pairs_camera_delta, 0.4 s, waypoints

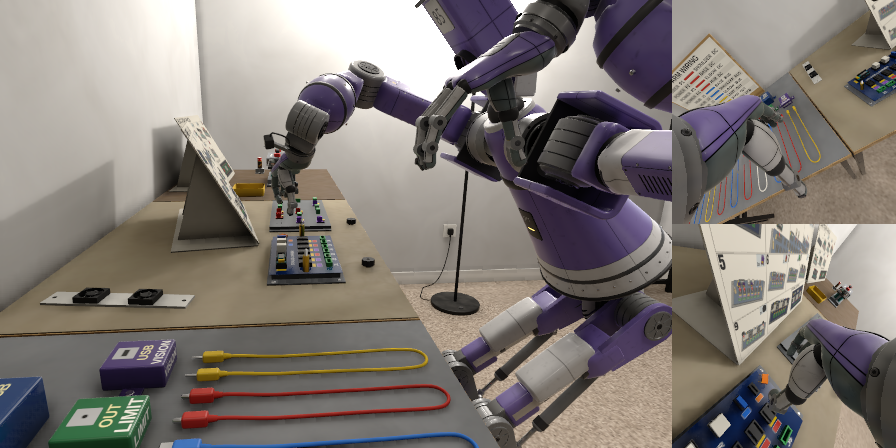R -119 -38 1007, -1 96 26, -45 -24 86, 37, tips 15 8 120, 16 77 109, 7 44 74, -10 40 66. L 160 -79 517, -1 96 26, 99 -2 11, 96, tips 15 12 123, 21 -106 124, 4 -106 125, -13 -107 122. Base. Camera 317, 1 -96 -26

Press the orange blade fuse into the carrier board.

R: position x=-2 y=+16 z=+8 rotation rx=+0.1 ry=-10.4 rz=-2.8 grip=-16 thumb thumb_x=+1 thumb_y=+10 thumb_z=-11 index index_x=+1 index_y=-8 index_z=-1 middle middle_x=+0 middle_y=+0 middle_z=+0 ring ring_x=+0 ring_y=+0 ring_z=-1 | L: position x=+0 y=+0 z=+0 thumb thumb_x=+0 thumb_y=+0 thumb_z=+0 middle middle_x=+0 middle_y=+0 middle_z=+0 | base forward=+0 left=+0 turn_left=+0.0
